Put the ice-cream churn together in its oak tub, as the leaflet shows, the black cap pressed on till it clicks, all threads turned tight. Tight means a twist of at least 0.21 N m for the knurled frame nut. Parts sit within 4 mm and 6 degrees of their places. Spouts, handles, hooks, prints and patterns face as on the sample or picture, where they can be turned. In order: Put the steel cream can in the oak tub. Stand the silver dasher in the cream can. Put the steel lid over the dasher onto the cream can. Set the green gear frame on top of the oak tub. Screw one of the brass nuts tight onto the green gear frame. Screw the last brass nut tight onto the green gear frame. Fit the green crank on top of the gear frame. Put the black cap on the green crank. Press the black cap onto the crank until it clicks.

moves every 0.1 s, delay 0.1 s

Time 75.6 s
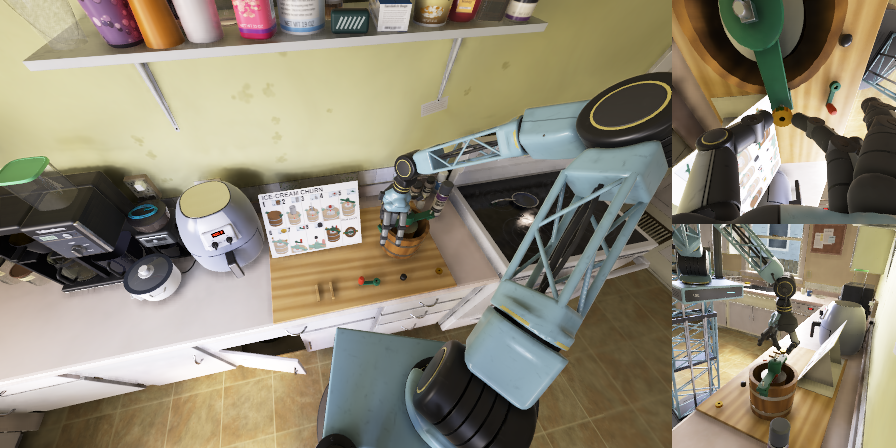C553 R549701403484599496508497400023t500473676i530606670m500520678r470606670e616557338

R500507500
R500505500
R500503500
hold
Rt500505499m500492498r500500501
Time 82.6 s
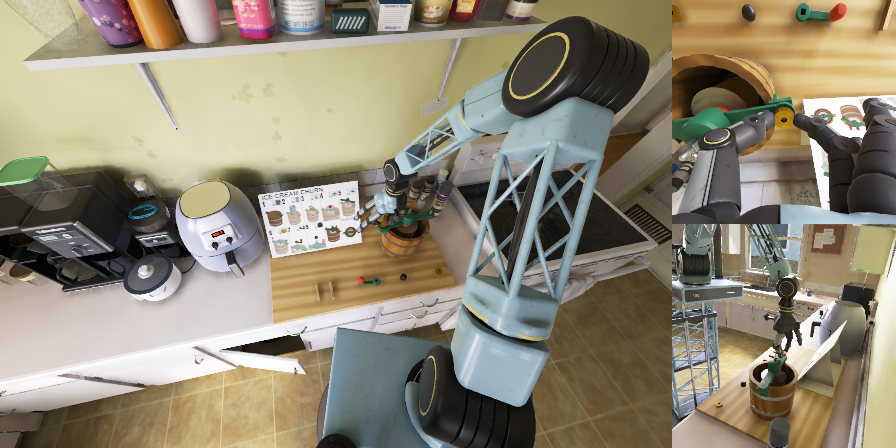C553 R549704404497600500400497498023t500476676i530607670m500522677r470607670e580541342

R499499500500554500500i500492504r500492505
R499500499500555500500
R499500499500556500500
R499499500500557500500t500508497i500496501m500490497r500498501
R499499500500558500500
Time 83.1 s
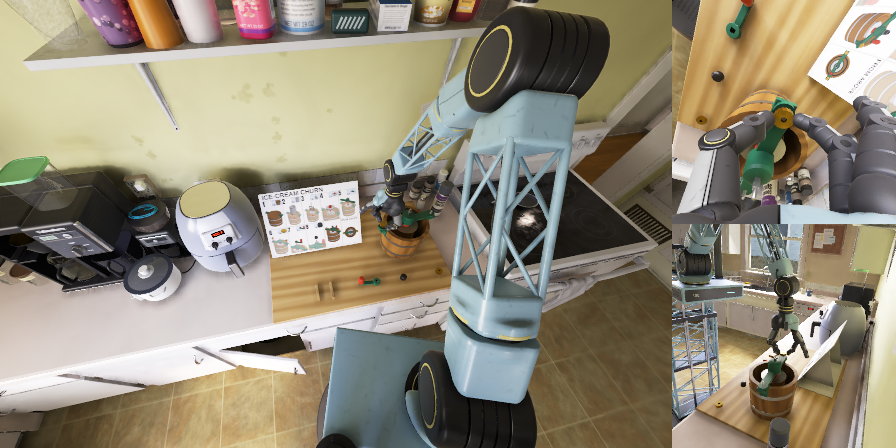C553 R549704404498600503445497583023t500476676i530598675m500522677r470599675e563537341

R499499500500551500500
R499499500500530500500
hold
hold
R499499500500496500500t500507498m500491498r500499500
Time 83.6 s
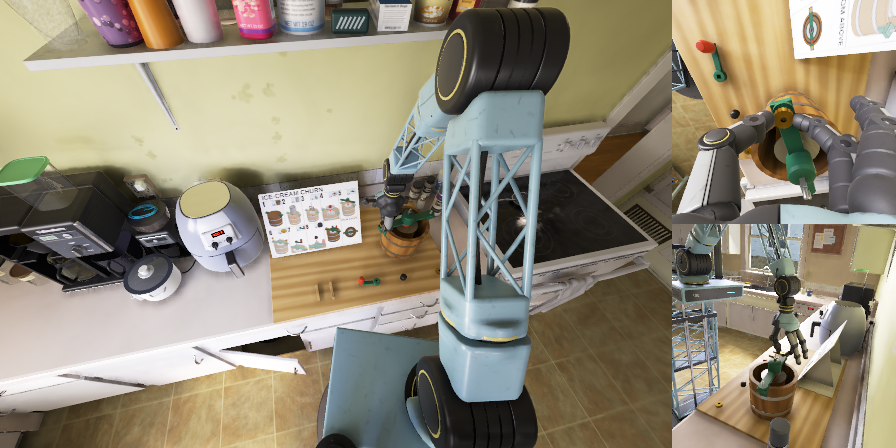C553 R549704404500600503500497600023t500475676i530594676m500522677r470598675e551536340

R499499500500490500500t500503499m500496499
R500499500500473500500t500499500m500500499r500501500
R500500500500455500500m500501500r500501500
R500500500500446500500
R501500500500445500500t500499500m500501500
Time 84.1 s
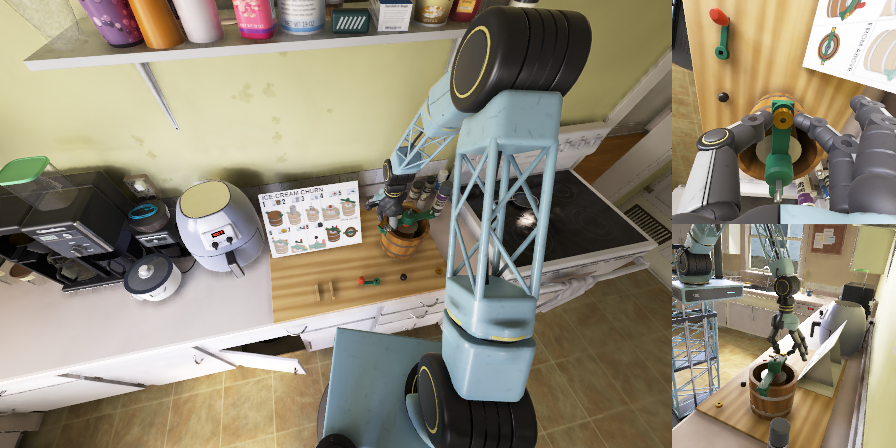C553 R549704404499600503456497590026t500473676i530595676m500523678r470598675e557536341

R501500500500445500500t500499500i500502499m500502500r500501499
R501500501500445500500t500497499m500503499
R501500501500445500500
R500500500500446500500t500498500i500508497m500502500r500507496
R500501500500446500500i500514492r500516490
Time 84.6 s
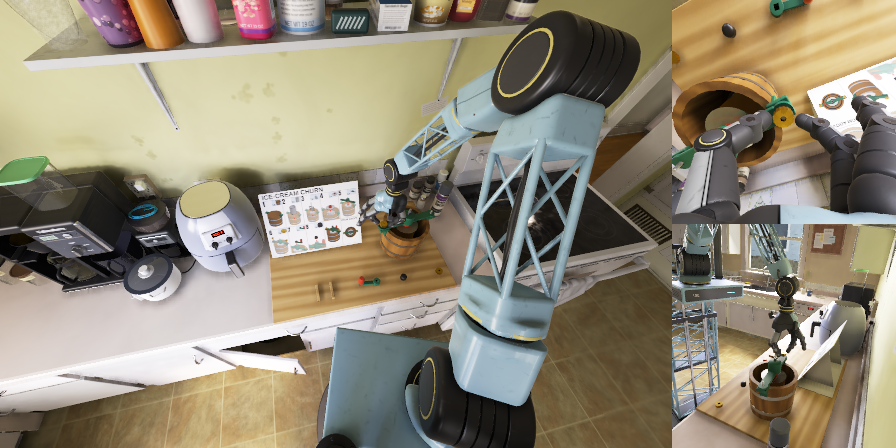C553 R549704404497600501401497512032t500471675i530596675m500526677r470599675e574539341

R500501500500446500500i500517490m500501501r500516490
R500500500500447500500i500516489r500516489
R500500500500448500500i500512492r500512491
R500500500500448500500i500509494r500509493
R500501500500448500500i500507495
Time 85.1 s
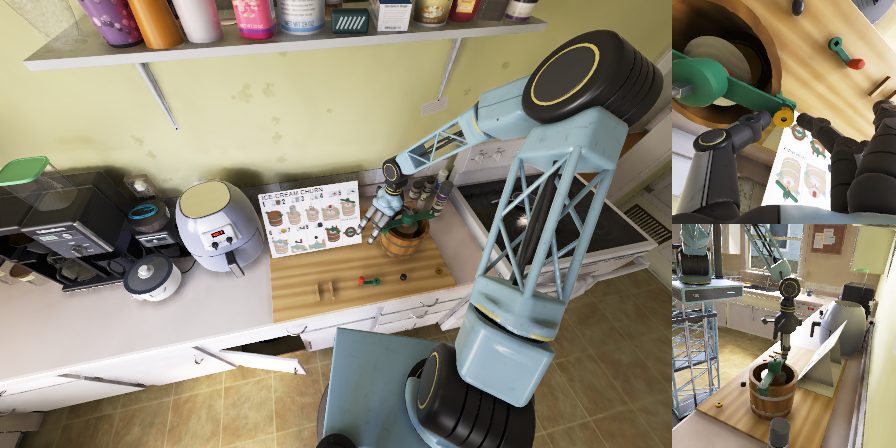C553 R549704404498600498433497425034t500470676i530618662m500527678r470620661e590546343

R500501500500449500500i500505496r500503497
R500500500500449500500r500501499
R500500500500463500500i500502498
Rr500503497
R500500500500497500500r500503497
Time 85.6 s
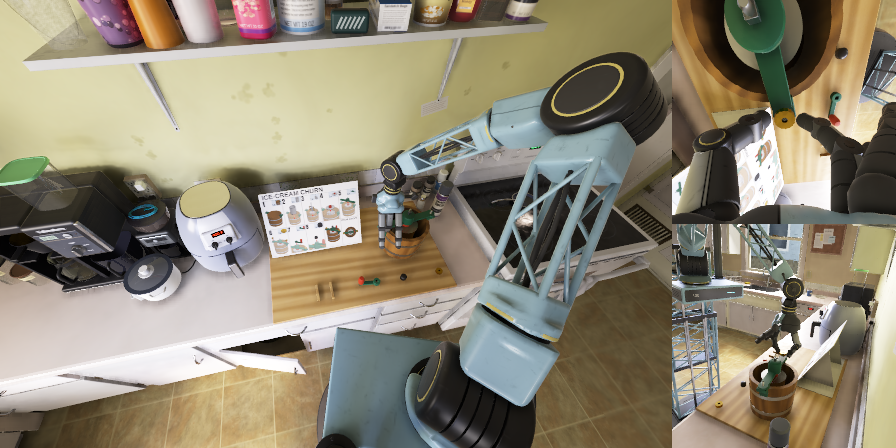C553 R549704404500600496507496400034t500470676i530624657m500527678r470622659e601553344

hold
Rr500503497
Rt500501500m500499500r500502498
R500500500500501500500t500504500m500496500
R500500500500502500500t500505500m500495500
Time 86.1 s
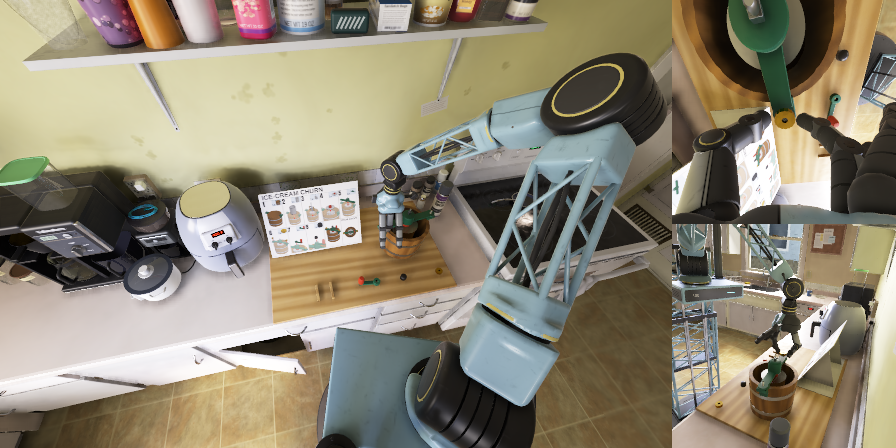C553 R549704404500600496508496400033t500470676i530625657m500527678r470622660e602553344

R500500500500503500500t500505500m500495500r500503497
R500500500500504500500t500505500m500500499
R500500500500506500500t500505500m500501500
R500500500500508500500t500502499i500499501m500494498r500503497
R500500499500513500500t500504498i500494505m500488497r500500499
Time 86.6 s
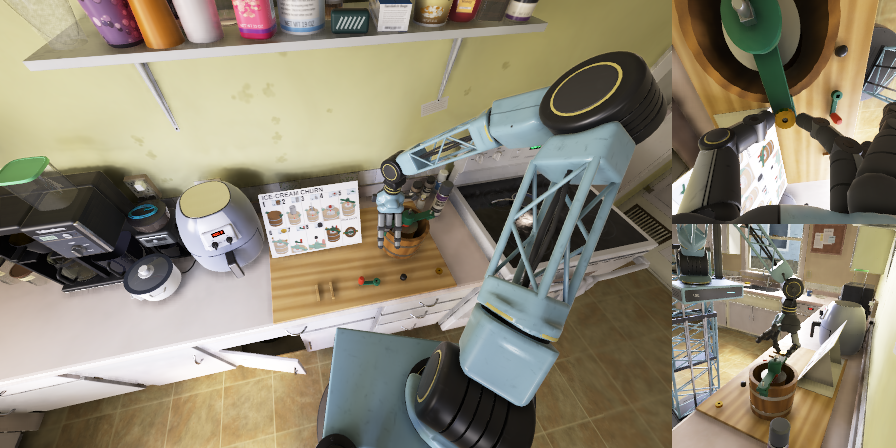C553 R549704404500600496500496400027t500476676i530625657m500526678r470621660e601552344

R500500499500519500500t500506497i500493506m500484495r500496503
R499500500500530500500t500507497i500492506m500487496r500493505
R499500500500542500500i500492506r500494504
R500499500500550500500i500492506r500496503
R501499500500552500500t500507498i500492505
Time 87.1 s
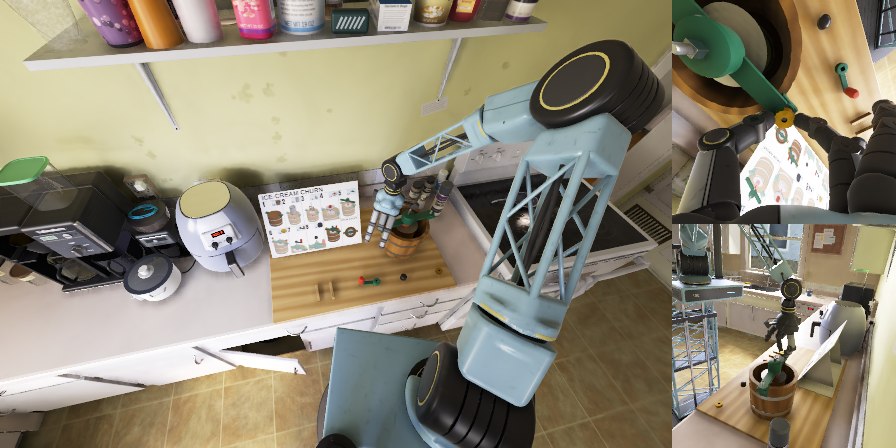C553 R549704404498600497449496414023t500476675i530615665m500522678r470608670e595549343

R500499500500553500500i500492505r500501499
R500499500500553500500i500492505
R500499499500553500500i500492505
R500499499500553500500i500492505
R500500499500554500500i500492504
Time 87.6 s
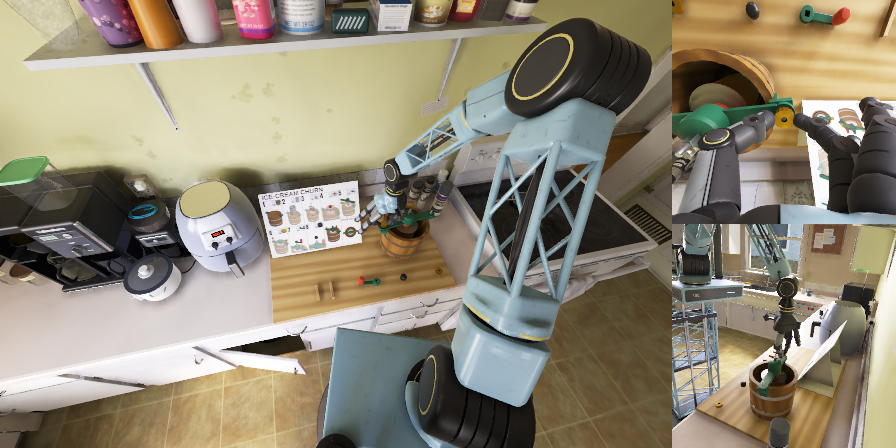C553 R549704404497600500400497492023t500476675i530603672m500522678r470603673e581542342

R499499499500555500500
R499499499500555500500
R499500500500556500500i500497501r500505497
R499499500500557500500
R499499500500557500500
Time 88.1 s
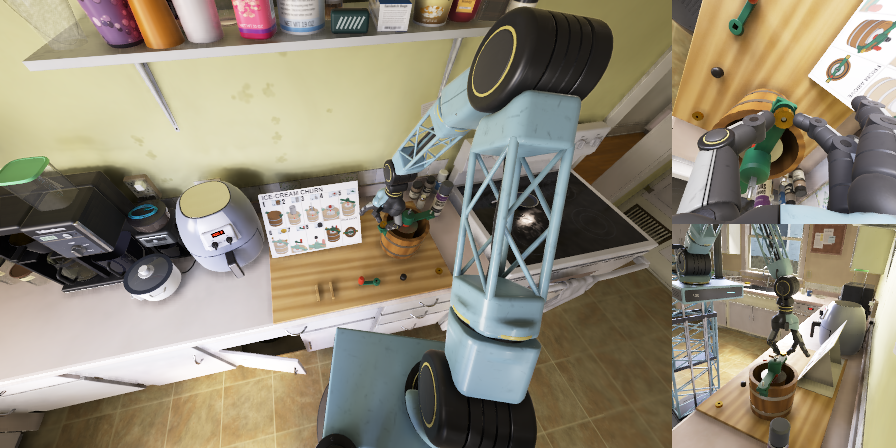C553 R549704404498600503440497580023t500476675i530596676m500522678r470604673e564537341

R498500500500555500500
R499500500500537500500
R499499500
R499499500500502500500
hold
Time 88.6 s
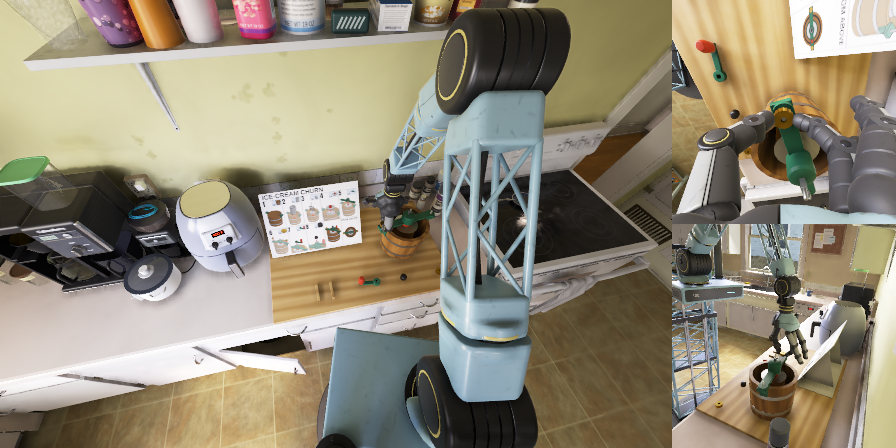C553 R549704403500600503500497600023t500475676i530595676m500522678r470608671e551536340

Rt500506498m500492498
R499499500500496500500t500502499m500497499
R499499500500491500500t500499500m500501500
R500499500500475500500
R500500500500457500500t500499500m500501500
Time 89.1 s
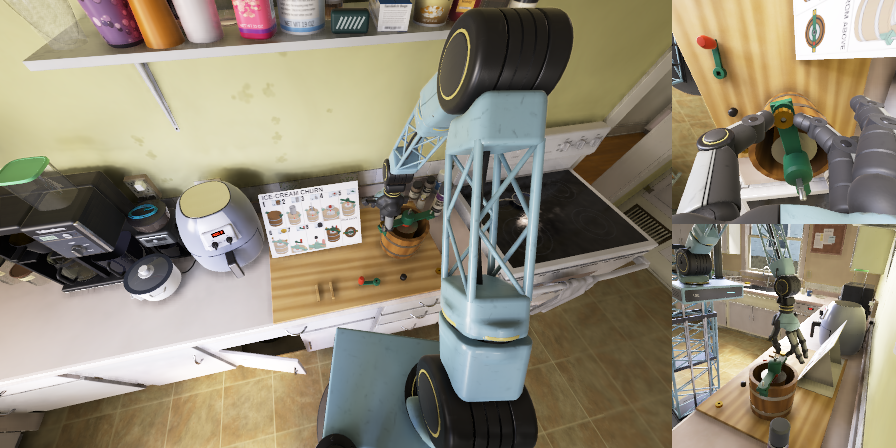C553 R548704404500600503492497600025t500474676i530595676m500523678r470608671e552536340

R501500500500447500500
R502500500500445500500t500498500m500502500
R501500501500445500500t500498500
R500501501500445500500i500502499m500503500r500501499
R501500500500446500500i500514493r500508494
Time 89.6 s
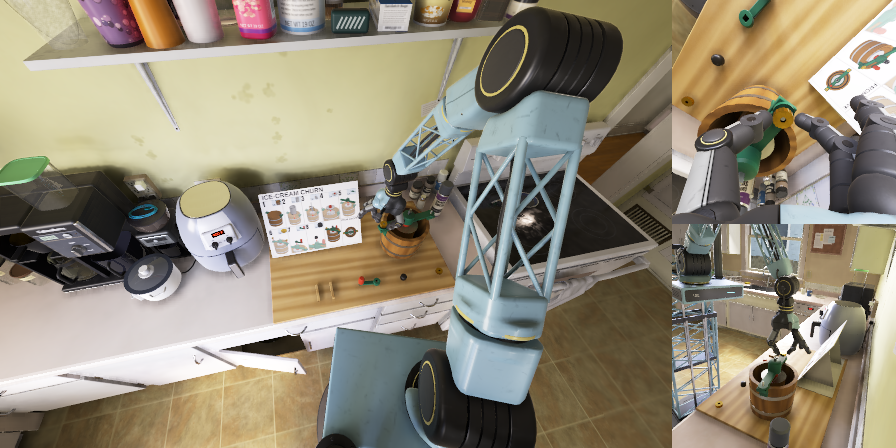C553 R549704404497600502414497551030t500472676i530595676m500525678r470608671e568538341

R501500500500446500500
R500500500500446500500i500516491r500510493
R500501501500446500500i500515490m500501500r500506495
R500501500500447500500i500514490r500511491
R500500500500448500500i500511492
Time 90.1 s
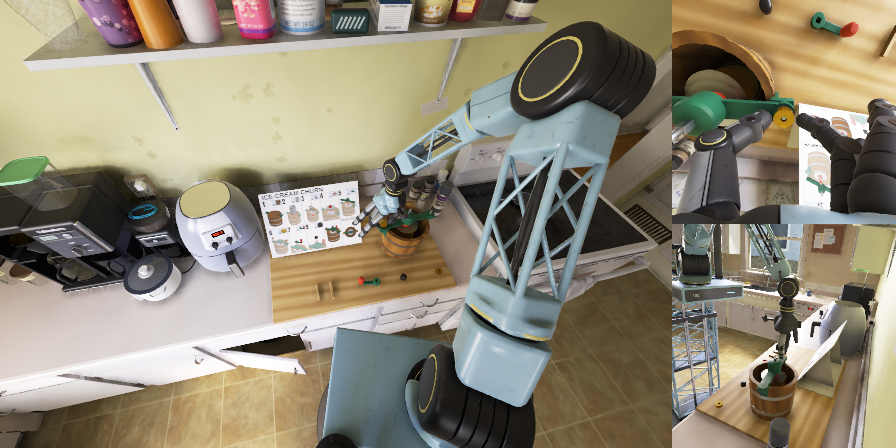C553 R549704404497600499410497457033t500471676i530615665m500527678r470613667e584543342

R500500500500448500500t500499500i500506494r500510491
R500500500500448500500i500503497r500509492
R500501500500448500500i500503497r500508493
R500500500500449500500r500508493
R500500500500462500500r500505496
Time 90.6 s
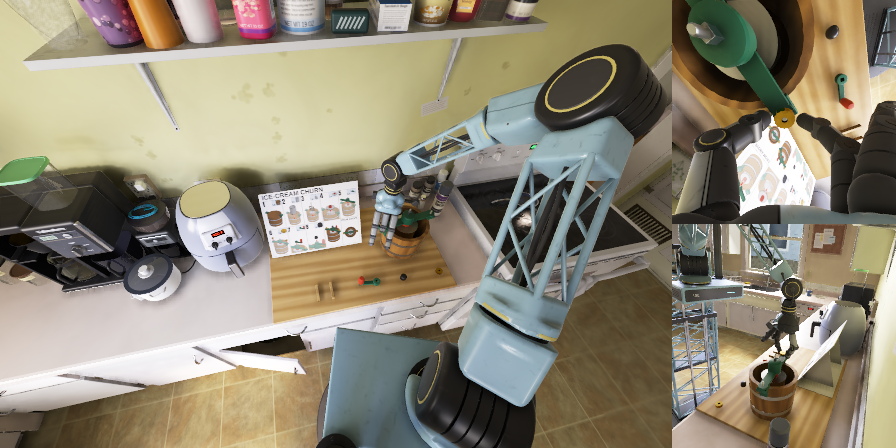C553 R549704404499600497482497402034t500470676i530621661m500527678r470622659e598550343

R500500500500482500500r500501499
Ri500505496
R499500500500500500500
R500500500i500503497
Rt500501500
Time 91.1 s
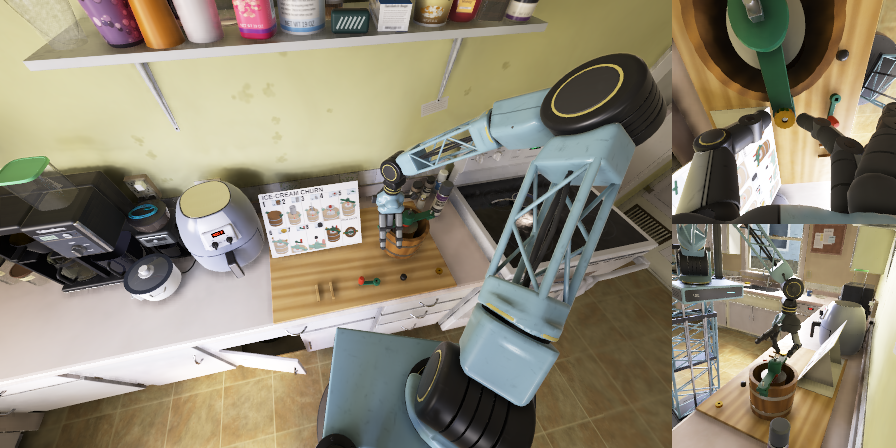C553 R549704404500600496508496400034t500470676i530625657m500527678r470625657e602553344

R500500500500501500500t500504500m500496500
R500500500500502500500t500505500m500495500
R500500500500503500500t500505500m500495500
R500500499500504500500t500505500m500499500
R500500500500506500500t500505500m500501500
R500500500500508500500t500501500m500498500
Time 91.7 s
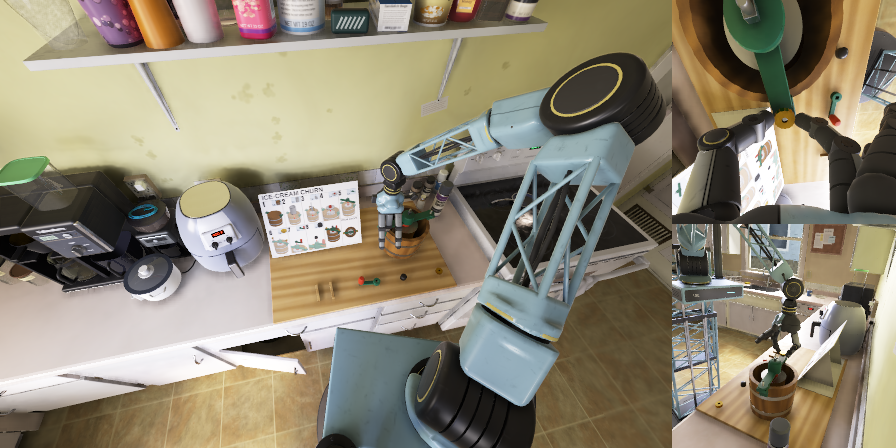C553 R549704404500600496504496400026t500475676i530625656m500524678r470625657e601553344

R500500500500512500500t500503499i500498502m500493498r500498501
R500500499500517500500t500505498i500493506m500488496r500495504
R500499500500528500500t500507497m500487495r500493506
R500499500500541500500i500493506m500488496r500492506
R500499500500550500500t500508497i500492506m500488496r500492506
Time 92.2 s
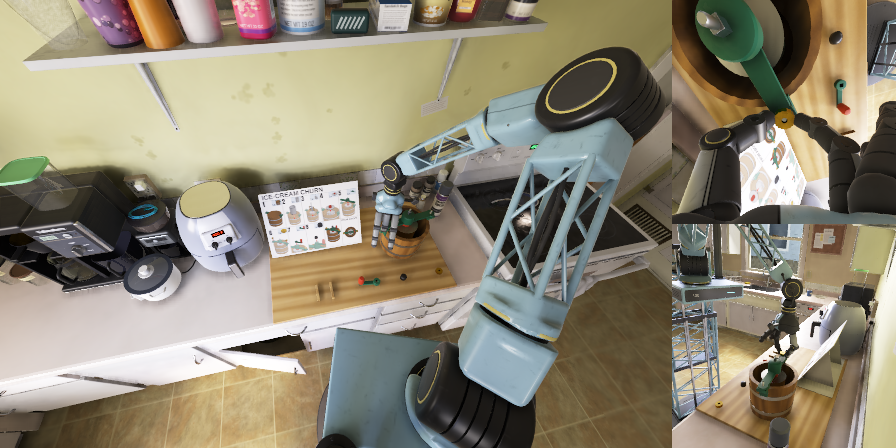C553 R549704404499600497475496403023t500476676i530620661m500523678r470621660e598550343

R500499500500553500500i500492506r500492506
R500499500500553500500i500492506r500492505
R500499500500552500500i500492505r500492505
R499499500500552500500i500492505r500492505
R499499500501553500500i500493504r500492505
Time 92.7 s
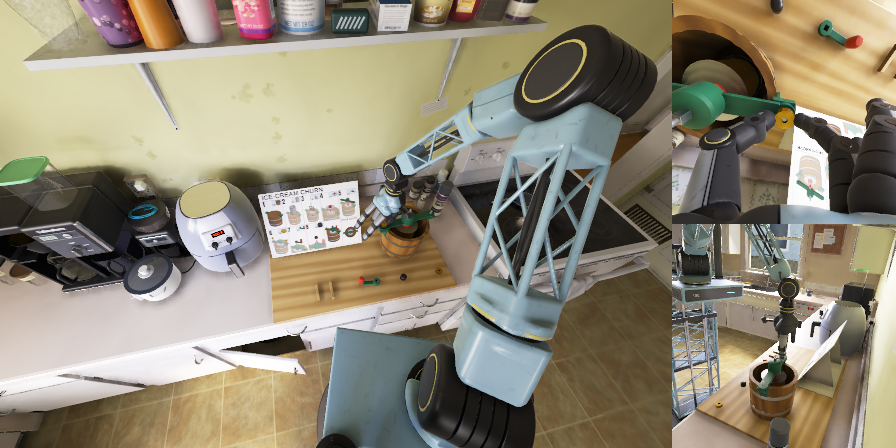C553 R549704404497600499408497462022t500476676i530610669m500523678r470608669e585543342

R499499500501555500500i500493504r500492505
R499499500500555500500i500494503r500492504
R499499500500555501500
R499499500500556501500i500496502
R499499500500557500500i500496502m500489497r500497501
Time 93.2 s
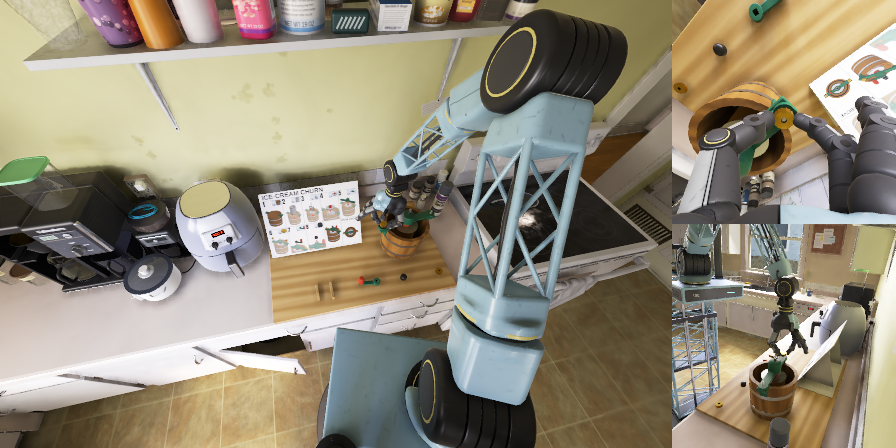C553 R549704403497600502417497556022t500476676i530600674m500522678r470597675e568538341

R499499500500557500500
R499499500500556500500
R499499500500539500500
R499499500500517500500
hold
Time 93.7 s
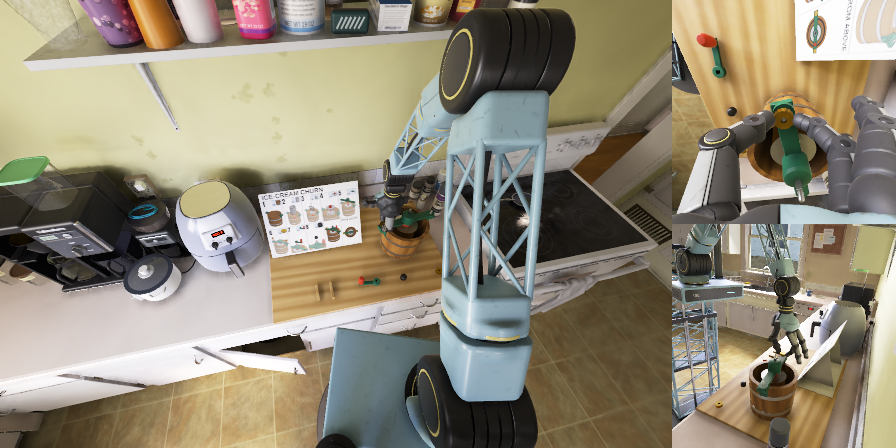C553 R549704403500600503497497600022t500476676i530596676m500522678r470594676e552536341

hold
R500499500500496500500t500507498i500499500m500491497
R500498500500490500500t500503499m500496499
R500498500500473499500t500499500i500501500m500501500
R500499500500455499500i500501500
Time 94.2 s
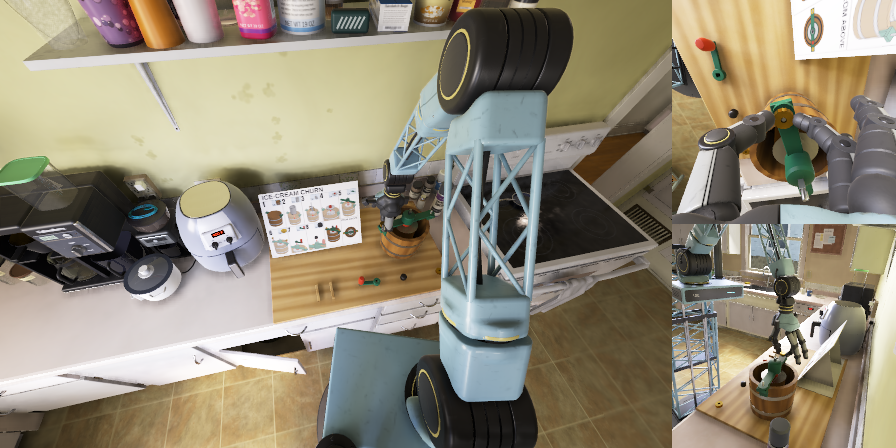C553 R549704403500600504495496600023t500475676i530595676m500522678r470594676e553536340

R501500500500446500500m500501500
R502500500499445500500t500500499m500501500
R501500501499445500500t500498500m500502500
R500501501500445500500t500496499m500504499
R500501500500446500500t500496500
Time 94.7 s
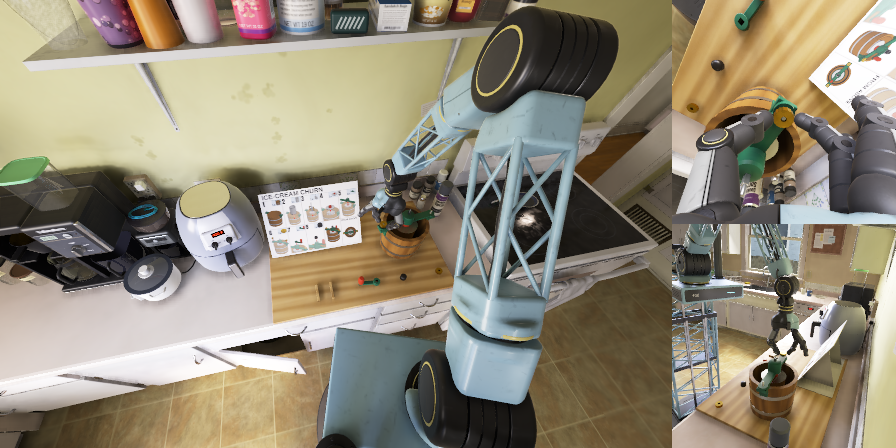C553 R548704404498600502419497558028t500473676i530596676m500524679r470594676e567538341

R501500500500446500500m500502500
R501500500500446500500t500499500i500514492r500514493
R500500500500446500500i500517490r500520489
R500501500500447500500t500501500i500516490r500522486
R500501500500447500500i500515489r500516489
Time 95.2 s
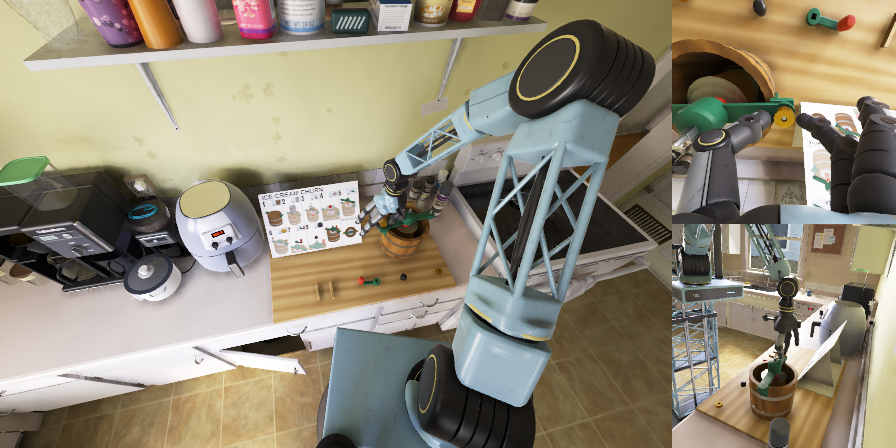C553 R549704404497600499407497464034t500470676i530606671m500528678r470605671e584543342

R500500500500448500500i500513490r500512491
R500500500500449500500i500510492r500508494
R500500500500449500500r500504496
R500500501500449500500i500502498
R500500500500463500500
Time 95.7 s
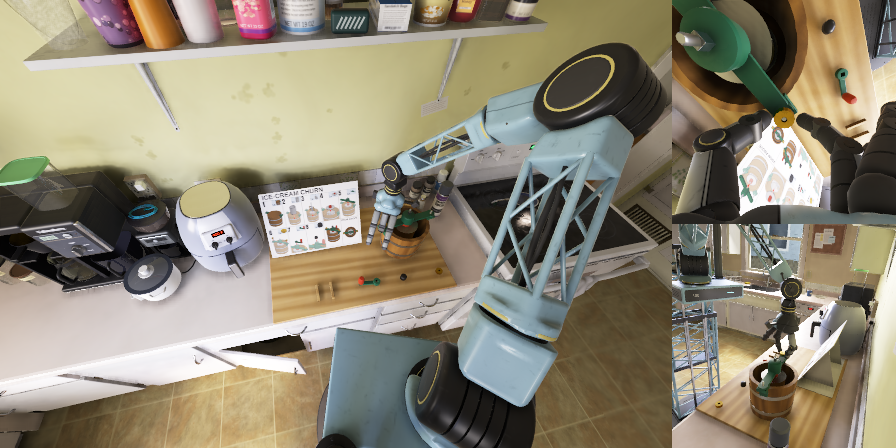C553 R549704404499600497474497403033t500470676i530623658m500527678r470624658e598550343

R500500500500483500500i500501499r500505496
Rr500505496
hold
Rm500499500
R500500499500501500500t500504500m500495500
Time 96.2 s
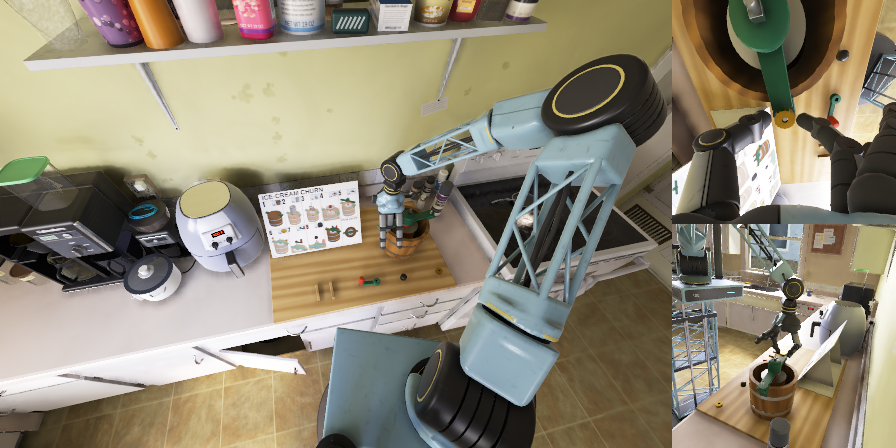C553 R549704404500600496508496400033t500471676i530624657m500527678r470624658e602553344

R500500499500502500500
R500500500500503500500t500504500m500495500
R500500500500505500500t500504500m500499499
R500500500500506500500t500500501m500498499
R500500500500508500500t500502499i500498502m500493498r500499501
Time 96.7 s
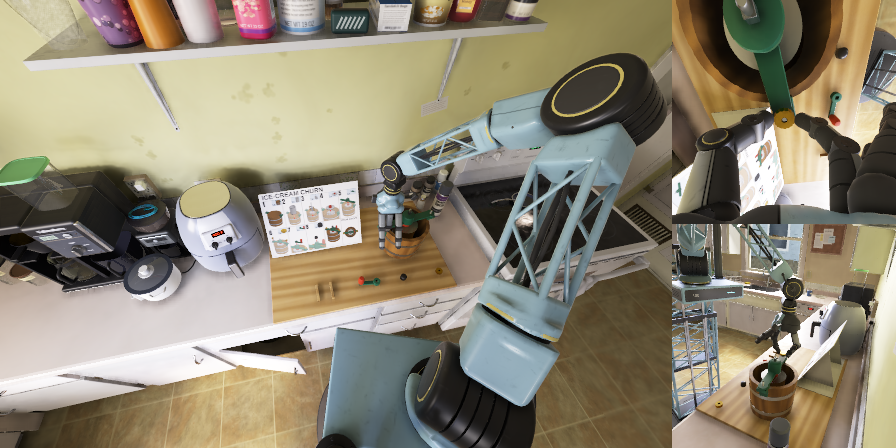C553 R549704404500600496503496400027t500474676i530624657m500524679r470625657e602553344

R500500500500513500500t500505498i500493506m500488496r500495504
R500500500500518500500t500507497m500486496r500492507
R499500500500529500500i500492506r500492506e490493499
R500500500500541500500t500507498i500492506r500492506
R500499500500549500500i500492506r500492506
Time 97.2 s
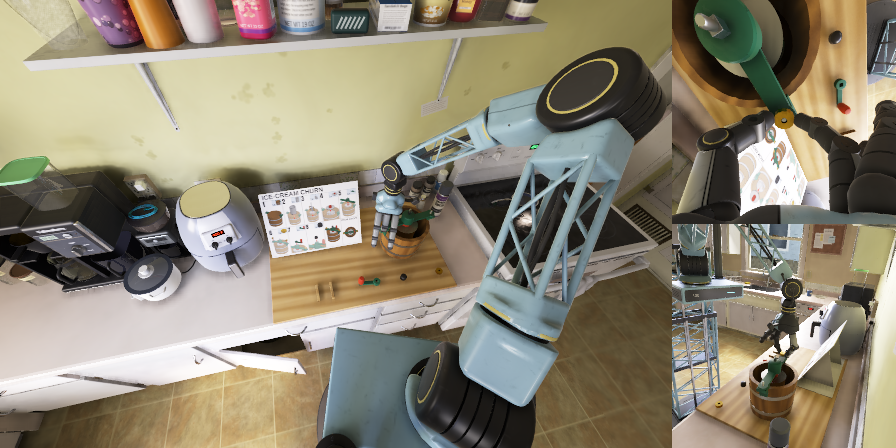C553 R549704404499600497474496403025t500475675i530618663m500523678r470618663e598551343

R500499501500551500500i500492505r500492505
R500499501500552500500i500492505r500492505
R500499500500553500500i500492505r500492505
R500499500500553500500i500492505r500492505
R499500500500553500500i500492505r500492505
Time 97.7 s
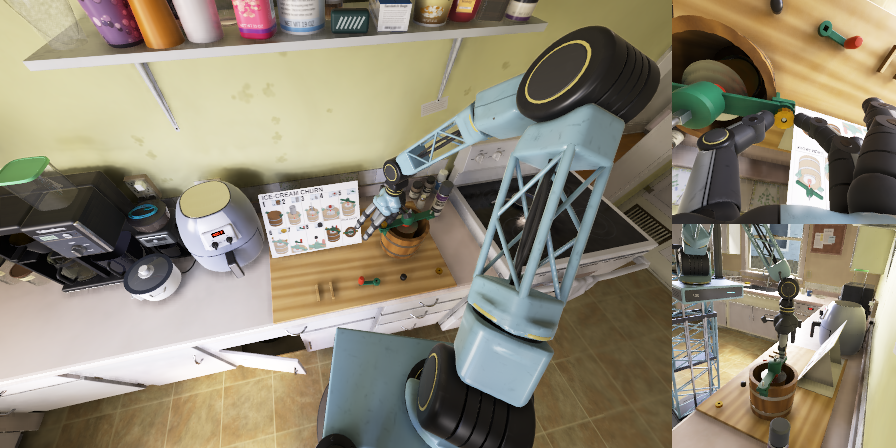C553 R549704404497600499408496462025t500475675i530606670m500523678r470606670e586544342

R500500500500554500500
R500499500500555500500
R500499500500555500500
R500500500500556500500r500500499
R500499500500557500500
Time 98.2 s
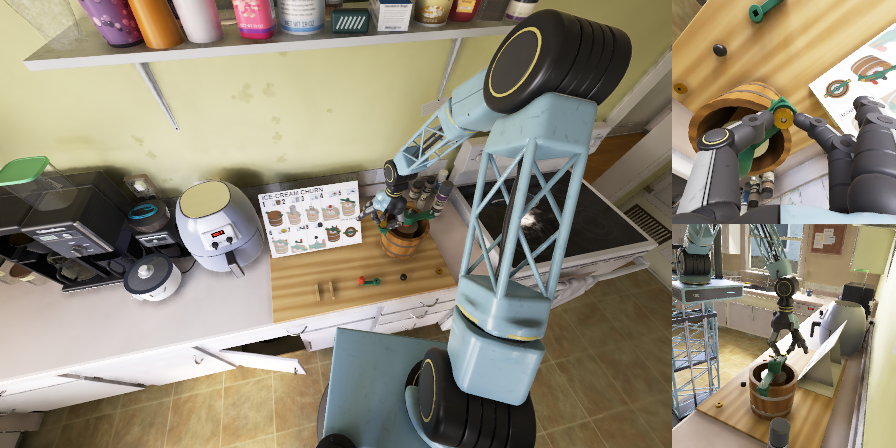C553 R549704403497600502417497556025t500474676i530598675m500523678r470599675e570538341

R499499500500557500500
R499500500500556500500r500497501
R500499500500539500500
R500499500500517500500
hold
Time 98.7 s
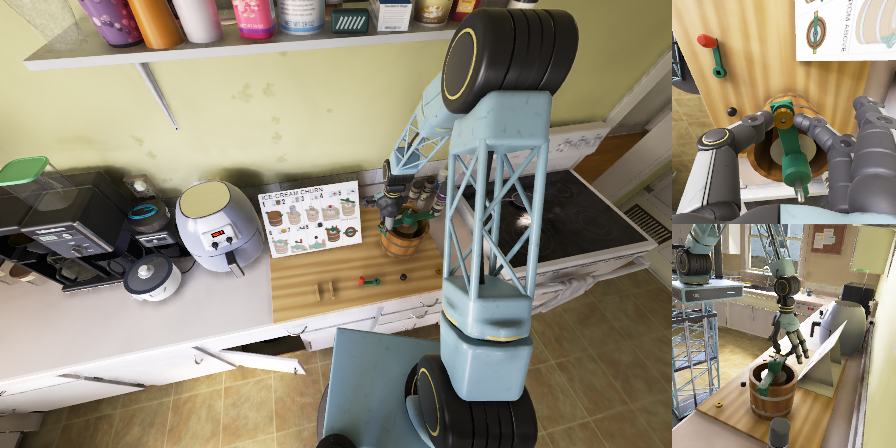C553 R549704404500600503497497600025t500474676i530598675m500523678r470597675e553536341

hold
R500499500500496499500t500506498m500490497
R500499500500491499500t500503499m500496499
R500499500500474500500t500499500m500501500
R501499500500456500500
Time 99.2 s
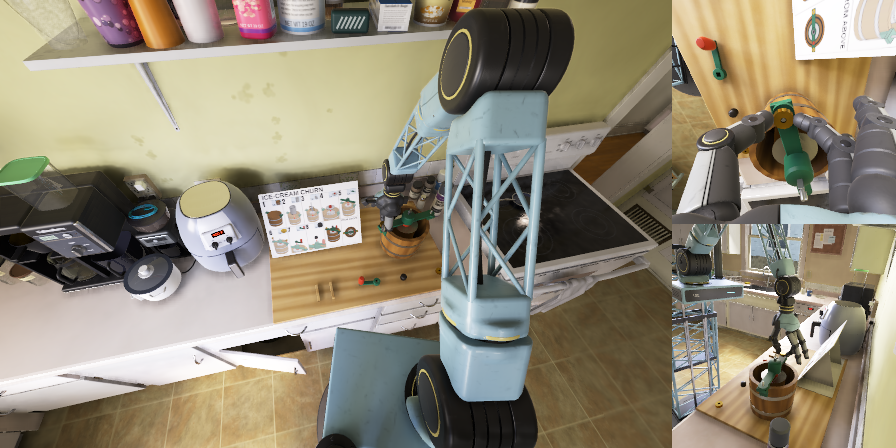C553 R549704404500600503495497600025t500474676i530598675m500523678r470595676e553537341

R502499500500447500500t500499500
R501500500500445500500t500499500m500502500
R500500500500445500500t500497500m500503500
R501500501500445500500t500497500m500503500
R501500501500446500500t500497500
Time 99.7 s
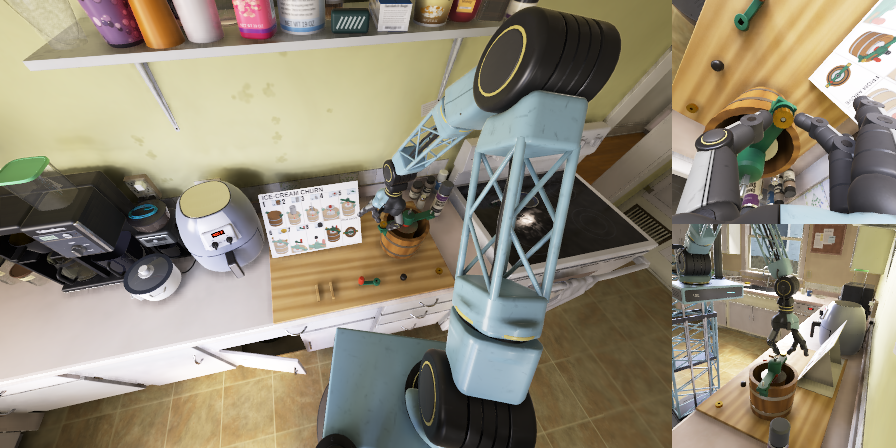C553 R549704404498600502419497558029t500472676i530598675m500525678r470595676e569538341

R501501500500446500500t500499500i500511494m500502500r500512494
R500501500500446500500i500518488r500517491
R500500500500446500500i500519487r500517490
R500500500500447500500i500515489r500516489
R500500500500448500500i500511491r500514490
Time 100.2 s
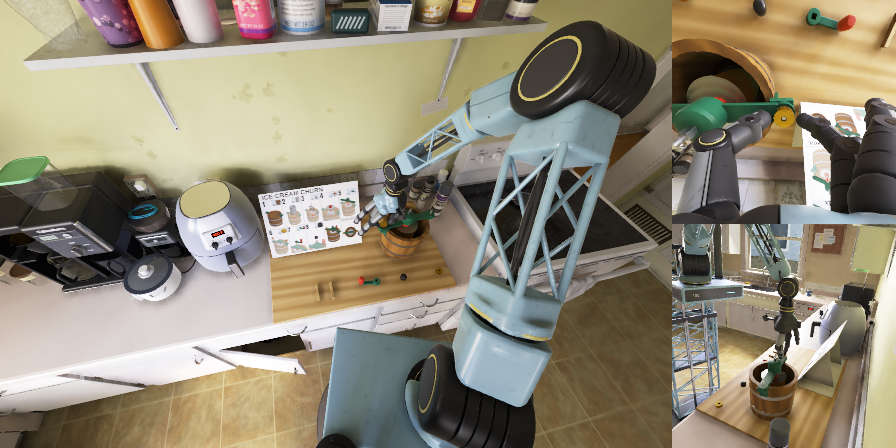C553 R549704404497600499407497464034t500470676i530613666m500528678r470610668e585543342

R500500500500448500500r500511492
R500500501500448500500i500503497
R500501500500448500500i500505496r500502498
R500501500500449500500i500505496
R500500500500464500500i500505496
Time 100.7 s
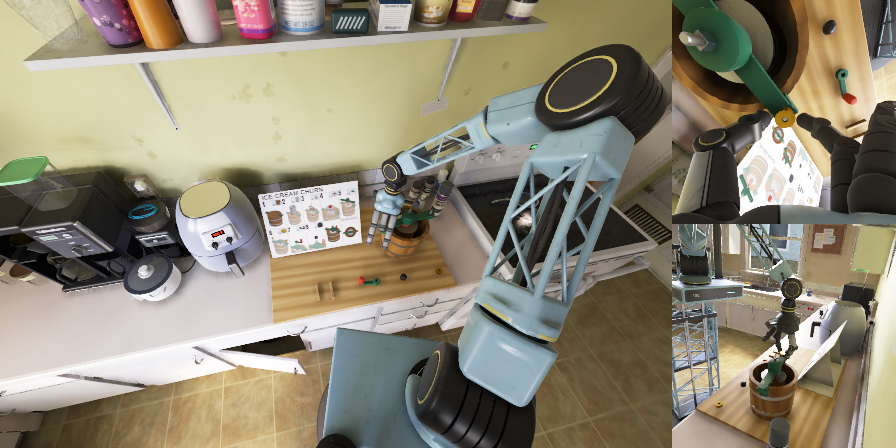C553 R549704404499600497475497403034t500470676i530621661m500528678r470624658e599551343

R499500500500484500500i500501499
hold
hold
Rt500501500m500499500
R501500500500502500500t500504500m500495500
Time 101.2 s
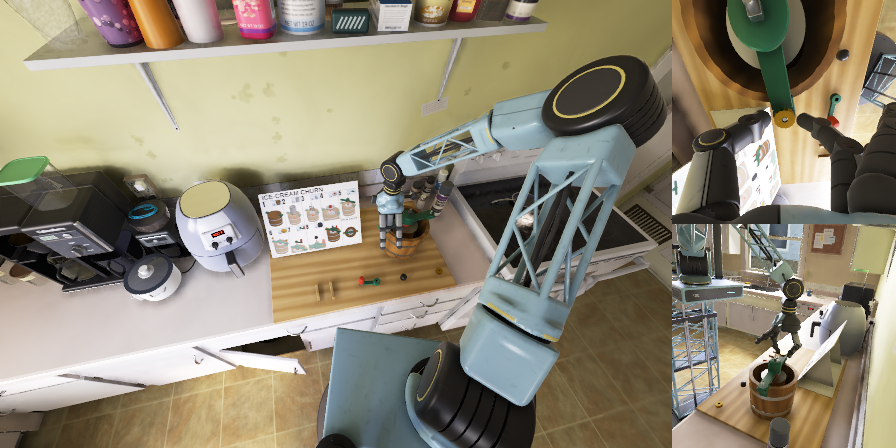C553 R549704404500600497508497400034t500470676i530625657m500528678r470624657e603554344

R500500500500504500500t500505500m500494500
R500499500500505500500t500505500m500494500
R500499500500507500500t500505500m500500499
R500500500500510500500t500505500m500500499
R500500500500514500500t500502499i500499501m500493498r500499500
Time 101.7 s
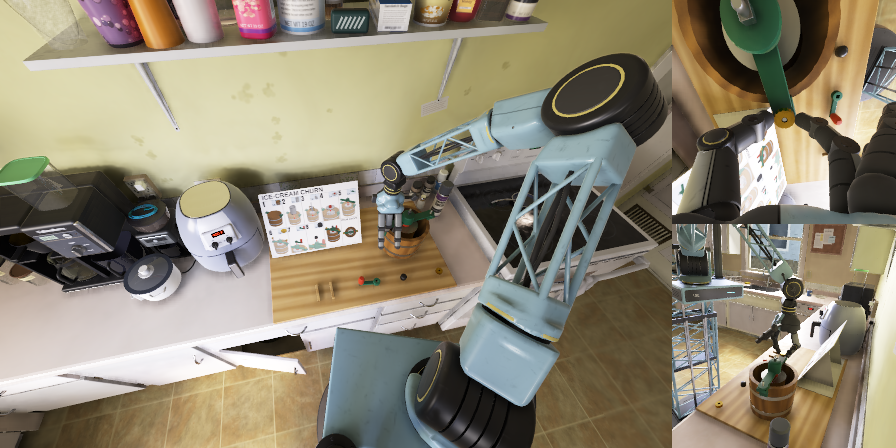C553 R549704404500600497500497400027t500474676i530625657m500525679r470624657e602553344

R500500499500521500500t500504498i500496503m500488497r500495504
R500500499500533500500t500506497i500493506m500484495r500493506
R500500500500543500500t500507497i500493506m500487496r500492506
R500500501500549500500i500492506r500492506
R500499500500552500500t500507498i500492506r500492506
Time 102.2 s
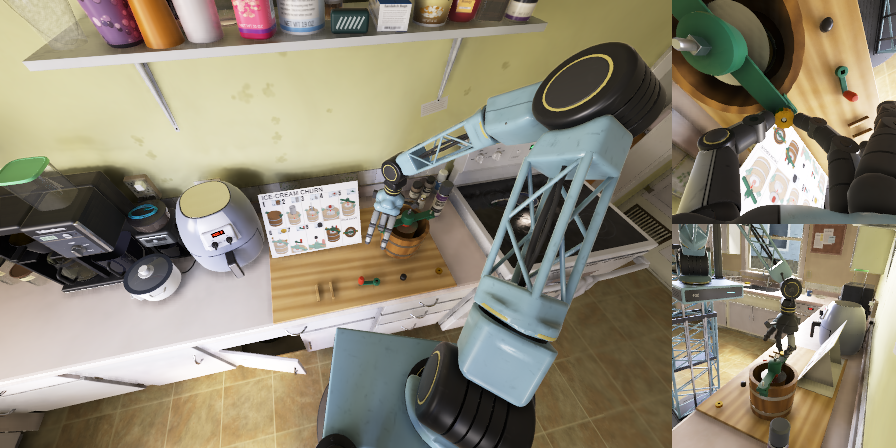C553 R549704404498600497454497411023t500476675i530619662m500522678r470618662e595549343

R500499500500553500500i500492506r500492505
R500499500500553500500i500492505r500492505
R500499500500553500500i500492505r500492505
R500499500500553500500r500492505
R500499500500554500500i500493504r500492505
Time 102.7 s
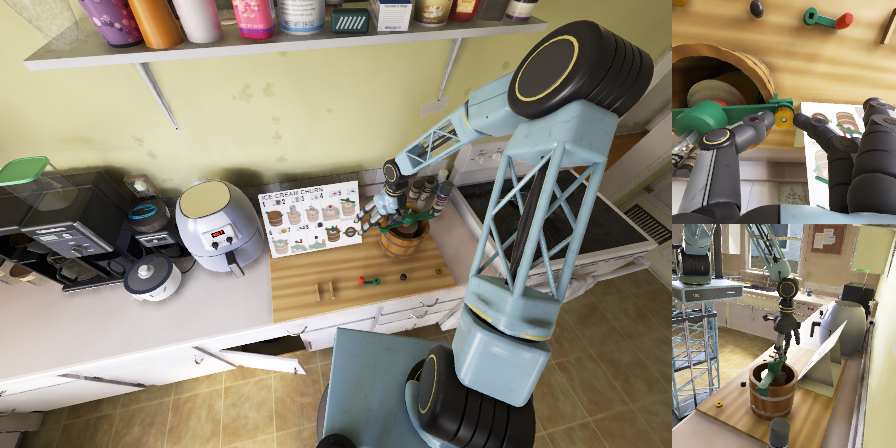C553 R549704404497600500401497487023t500476675i530607670m500522678r470606670e581542342

R500499500500555500500r500491504
R499499500500555500500
R499500500501556500500i500497502r500495502
R499499500501557500500
R499499499500557500500
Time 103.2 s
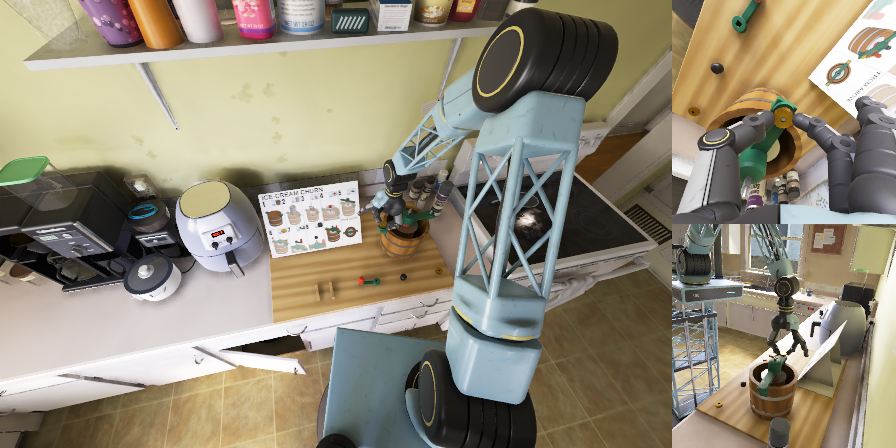C553 R549704404498600503435497576023t500475676i530600674m500521678r470595676e564538341

R499500500500552500500i500500499
R499500500500532500500
R499499500500512500500
Rt500508497i500497501m500490497
hold
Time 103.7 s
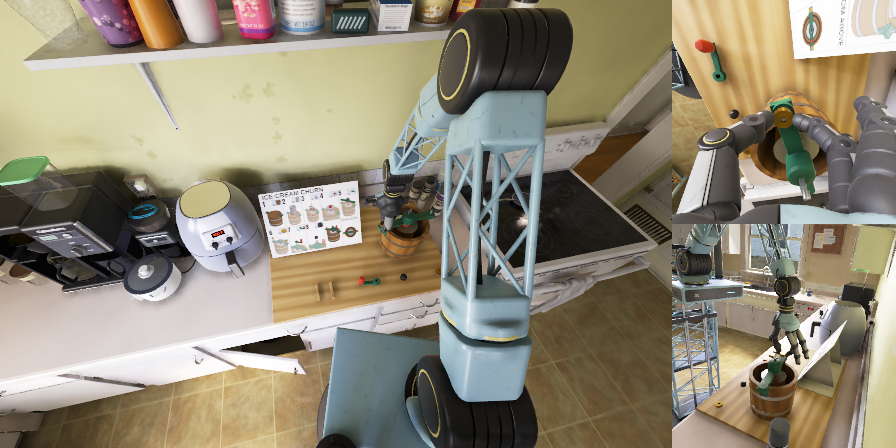C553 R549704404500600503501497600023t500475676i530599674m500521678r470594676e552536341

R499500499500498500500t500506498m500493498
R500499500500496500500t500502499i500501500m500498499
R500499500500489500500t500499500i500503499m500500499
R500499500500471500500m500501500
R500500499500454500500t500499500
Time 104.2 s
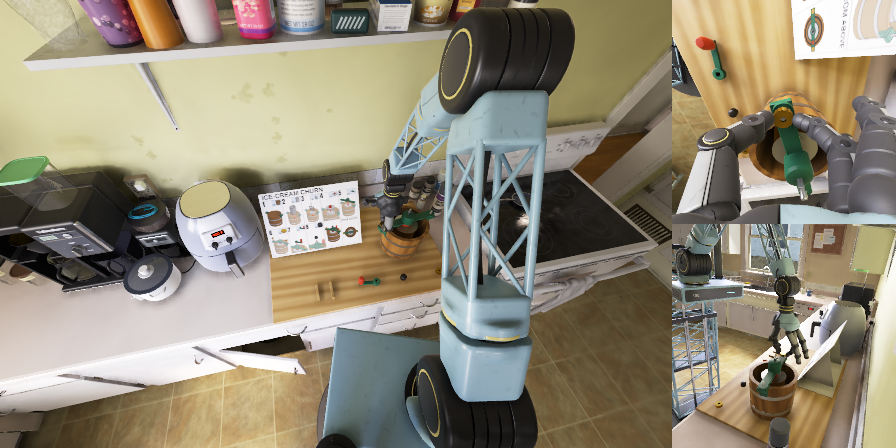C553 R549704404500600503494497600024t500474676i530598675m500522678r470594676e553536340

R502500500500447500500t500499500m500501500
R502500500500445500500t500497500m500503500
R501501500500445500500t500496500m500503500
R500501500500445500500t500498500i500507496m500503500r500509496
R500500501500446499500i500515491m500502500r500517491
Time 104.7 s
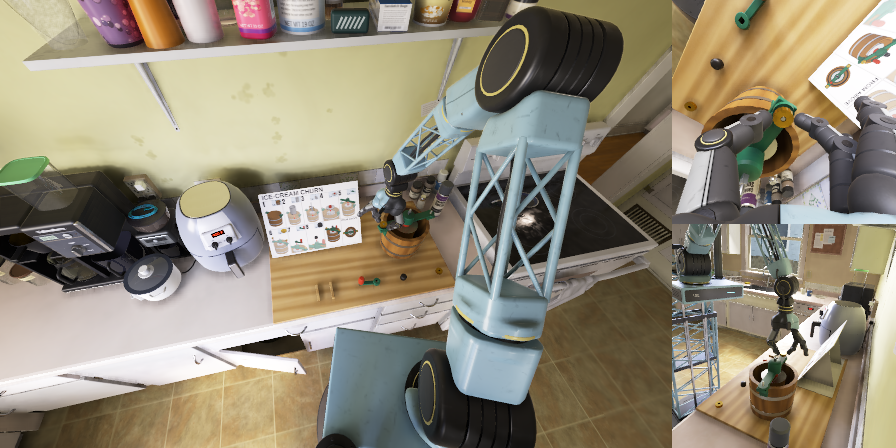C553 R549704404497600502418496557031t500471676i530599675m500525678r470594676e569538341

R500500501500446499500i500516490r500517491
R500500500500446500500i500516489m500501500r500516490
R501500500500446500500i500512490r500515489
R501500500500447500500i500509493r500512491
R500501500500448500500r500508493
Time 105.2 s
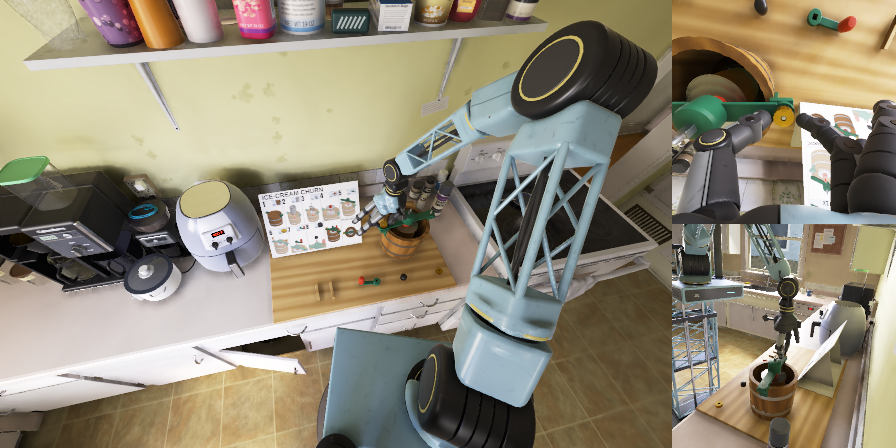C553 R549704404497600499407497463034t500470676i530619662m500527678r470616664e585543342

R499501500499448500500i500503497
R500500500500448500500r500503497
R500500500500449500500
R500500500500451500500i500505496
R500500500500465500500i500505496
